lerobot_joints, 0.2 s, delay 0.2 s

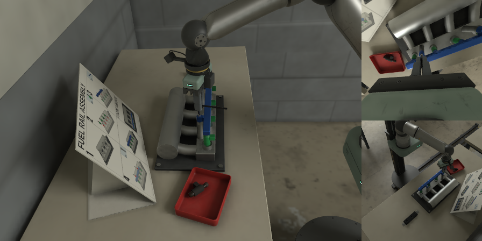R joints 41 43 59 85 -38 73 -139, 603 -36 176, 0 0 -100, -31 -95 0, 4. Torso joints 516. Camera 542 707 729, 12 -77 -63, -99 -10 -8
{"j1.pos": 40.6, "j2.pos": 42.6, "j3.pos": 59.3, "j4.pos": 85.4, "j5.pos": -37.7, "j6.pos": 73.2, "j7.pos": -138.7, "grip.pos": 4, "t1.pos": 516.1}

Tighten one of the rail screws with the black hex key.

{"j1.pos": 40.3, "j2.pos": 43.3, "j3.pos": 59.0, "j4.pos": 85.4, "j5.pos": -37.9, "j6.pos": 73.2, "j7.pos": -139.2, "grip.pos": 0, "t1.pos": 516.1}
